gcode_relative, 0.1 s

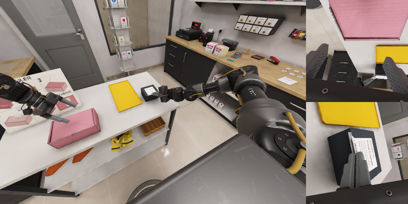R 654 -301 94, 80 41 -44, 49 -1 87, 0. L 623 218 179, -15 -56 -82, 95 -30 3, 94. Base. Head -26 46. Camera 124 -35 612, 63 -30 -72, -43 -90 0

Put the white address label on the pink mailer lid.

T1 G91 G1 X2.5 Y0.0 Z12.6 A0.0 B0.0 C0.0 S0.0
